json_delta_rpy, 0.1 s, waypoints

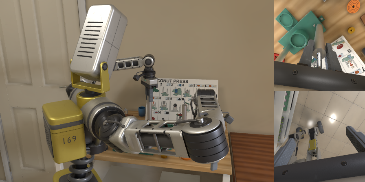R 330 -270 214, 0 0 -100, -7 -100 0, 110. L 456 338 222, -1 0 -100, 4 100 0, 24. Base. Camera -223 -931 720, 41 86 -30, 90 -44 -3

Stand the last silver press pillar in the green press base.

{"right": {"position": {"x": -0.6, "y": 0.0, "z": -0.1}, "rotation": {"roll": -0.3, "pitch": 0.0, "yaw": 0.3}}, "left": {"position": {"x": 6.4, "y": -20.3, "z": -18.1}, "rotation": {"roll": 0.1, "pitch": -0.1, "yaw": 5.5}, "grip": 0.13}, "base": {"forward": 0.0, "left": 0.0, "turn_left": 0.1}}
